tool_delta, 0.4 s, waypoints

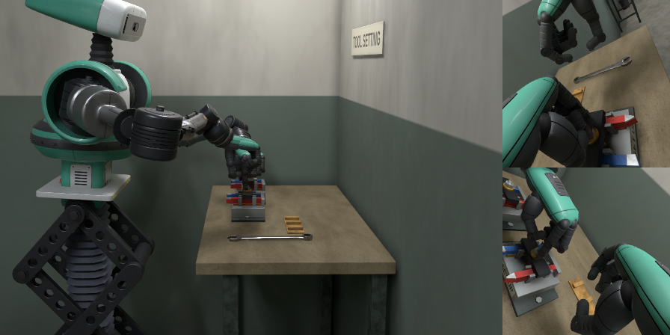R -13 303 1625, 20 97 17, 73 -26 63, 17, tips 17 24 106, 17 70 108, 7 43 74, -10 40 66, -22 39 59. L -16 353 1729, 4 95 -30, -36 29 88, 0, tips 21 -44 80, 17 -50 125, 6 -44 75, -10 -40 66, -23 -39 60. Base. Camera 442, 0 17 99, 100 0 0

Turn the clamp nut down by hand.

R501500500500500500501t500500500i500500500m500500500r500500499l500500500 L491526491500500500500t500500500i500502500m500500500r500500500l500500500 B500500500
